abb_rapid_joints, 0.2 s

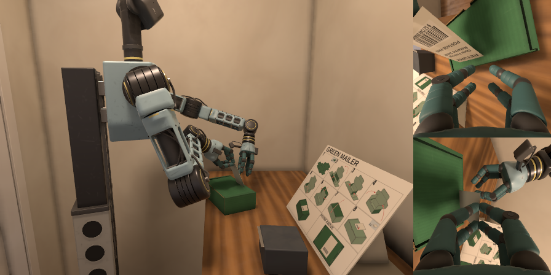R joints 17 17 -70 122 -27 -81 60, 417 33 972, 82 18 -54, 53 12 84, 0, tips 18 -10 131, 19 1 130, -19 -2 128, -19 -13 130. L joints 69 19 -89 49 112 -80 -83, 510 81 895, -34 -43 -84, 18 84 -50, 22, tips 18 20 131, 19 -19 131, -19 -19 131, -19 19 131. Torso joints 781. Base. Camera 19 -887 1260, 30 94 -19, 95 -31 -1
T_ROB_R: MoveAbsJ [17.1,17.4,-69.9,121.6,-27.0,-81.2,59.9], vmax, fine, tool0;
T_ROB_R: g_MoveTo 0.0;
T_ROB_R: Set_thumb [18.5,-10.4,131.2];
T_ROB_R: Set_index [18.6,1.5,130.5];
T_ROB_R: Set_middle [-18.6,-1.7,128.4];
T_ROB_R: Set_ring [-18.6,-12.6,129.7];
T_ROB_L: MoveAbsJ [69.3,19.3,-88.7,48.9,111.8,-79.7,-83.0], vmax, fine, tool0;
T_ROB_L: g_MoveTo 22.3;
T_ROB_L: Set_thumb [18.5,19.6,131.0];
T_ROB_L: Set_index [18.6,-18.9,130.7];
T_ROB_L: Set_middle [-18.6,-19.0,131.0];
T_ROB_L: Set_ring [-18.6,19.3,131.3];
Set_torso [781.1];
Set_base [0.0,0.0,0.0];

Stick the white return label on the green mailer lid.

T_ROB_R: MoveAbsJ [17.0,17.3,-70.0,120.5,-27.3,-80.4,60.4], vmax, fine, tool0;
T_ROB_R: Set_thumb [18.5,-4.7,129.1];
T_ROB_R: Set_index [18.6,-5.2,127.4];
T_ROB_R: Set_middle [-18.6,-4.2,127.2];
T_ROB_R: Set_ring [-18.6,-8.4,128.8];
T_ROB_L: g_MoveTo 22.1;
T_ROB_L: Set_thumb [18.5,19.6,131.1];
T_ROB_L: Set_index [18.6,-19.0,130.7];
T_ROB_L: Set_middle [-18.6,-19.8,131.3];
T_ROB_L: Set_ring [-18.6,19.5,130.9];
Set_base [0.0,-0.1,0.0];
